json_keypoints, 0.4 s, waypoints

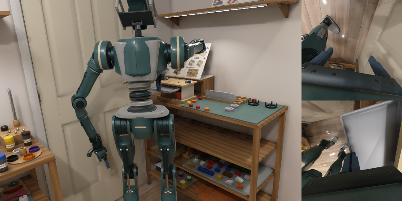R 379 -67 978, -1 1 -100, 78 -62 -1, 3. L 130 328 514, 14 -14 -98, 72 70 0, 110. Base. Camera -1325 -215 1387, 95 12 -28, 11 -99 -6
{"right": {"points": [380.2, -68.2, 1097.9, 370.3, -60.1, 978.0, 388.5, -74.5, 977.8]}, "left": {"points": [113.5, 344.6, 631.3, 176.9, 372.8, 513.8, 83.7, 282.2, 513.6]}, "base": [0.0, 0.0, 0.000]}

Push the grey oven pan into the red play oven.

{"right": {"points": [395.0, -79.8, 1097.6, 386.7, -72.8, 977.6, 402.6, -85.7, 977.5]}, "left": {"points": [114.3, 344.5, 631.4, 177.6, 372.7, 513.9, 84.4, 282.1, 513.8]}, "base": [0.1, -0.2, 0.000]}
